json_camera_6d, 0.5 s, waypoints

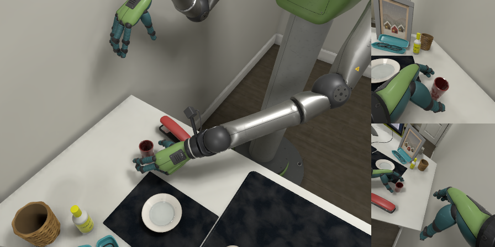R -138 -229 820, 0 65 76, -71 54 -46, 96, tips 15 -12 123, 21 106 124, 4 106 125, -13 107 122, -28 104 102. L -108 89 859, -61 0 79, 66 -56 50, 85, tips 15 3 125, 24 -97 125, 6 -97 125, -10 -40 66, -21 -40 59. Camera 765, 0 -65 -76
{"right": {"position": [-0.138, -0.229, 0.820], "rotation": [0.708, 0.540, -0.455, -0.706, 0.539, -0.460], "gripper": 0.096, "thumb": [0.015, -0.012, 0.123], "index": [0.021, 0.106, 0.124], "middle": [0.004, 0.106, 0.125], "ring": [-0.013, 0.107, 0.122], "little": [-0.028, 0.104, 0.102]}, "left": {"position": [-0.108, 0.089, 0.859], "rotation": [-0.447, -0.825, -0.345, 0.657, -0.565, 0.500], "gripper": 0.085, "thumb": [0.015, 0.003, 0.125], "index": [0.024, -0.097, 0.125], "middle": [0.006, -0.097, 0.125], "ring": [-0.010, -0.040, 0.066], "little": [-0.021, -0.040, 0.059]}}

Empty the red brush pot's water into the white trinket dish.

{"right": {"position": [-0.138, -0.229, 0.820], "rotation": [0.708, 0.541, -0.454, -0.706, 0.538, -0.460], "gripper": 0.096, "thumb": [0.015, -0.012, 0.123], "index": [0.021, 0.106, 0.124], "middle": [0.004, 0.106, 0.125], "ring": [-0.013, 0.107, 0.122], "little": [-0.028, 0.104, 0.102]}, "left": {"position": [-0.062, 0.072, 0.779], "rotation": [-0.447, -0.825, -0.345, 0.657, -0.565, 0.499], "gripper": 0.089, "thumb": [0.015, 0.005, 0.124], "index": [0.024, -0.099, 0.125], "middle": [0.006, -0.099, 0.125], "ring": [-0.010, -0.041, 0.065], "little": [-0.021, -0.040, 0.059]}}
